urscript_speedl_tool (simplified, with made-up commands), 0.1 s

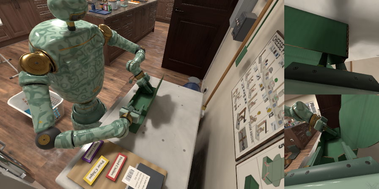R 12 589 516, 40 14 90, 91 -1 -41, 63. L 106 615 681, 64 72 -25, 35 0 93, 22. Base. Camera 656, 5 70 72, 100 -7 0

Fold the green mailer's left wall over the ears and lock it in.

right: speedl(in_tool([0.000, 0.000, 0.000, 0.00, 0.00, 0.00]), a=5)
right: rq_move(109)
left: speedl(in_tool([0.000, 0.000, 0.000, 0.00, 0.00, 0.00]), a=5)
left: rq_move(234)
set_base([0.000, 0.000, 0.00])
